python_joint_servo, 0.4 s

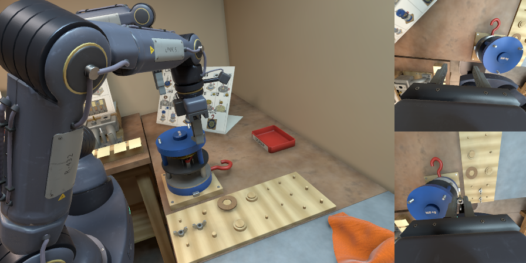R joints -22 31 22 87 -26 79 52, 419 -3 219, 0 0 -100, -3 -100 0, 15. L joints -14 1 -3 93 -20 89 13, 374 251 301, 0 1 -100, 1 -100 -1, 62. Torso joints 458. Base. Camera 300 -563 525, 18 87 -45, 95 -28 -16
right.servo_j([-0.375, 0.544, 0.381, 1.525, -0.460, 1.373, 0.912])
right.gripper.move(0.015)
left.servo_j([-0.248, 0.020, -0.048, 1.630, -0.349, 1.561, 0.224])
left.gripper.move(0.062)
torso.move(0.458)
base.move(0.000, 0.000, 0.000)

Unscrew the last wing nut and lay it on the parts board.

right.servo_j([-0.220, 0.488, 0.327, 1.790, -0.502, 1.126, 0.814])
right.gripper.move(0.000)
left.servo_j([-0.352, 0.121, 0.044, 1.722, -0.334, 1.444, 0.470])
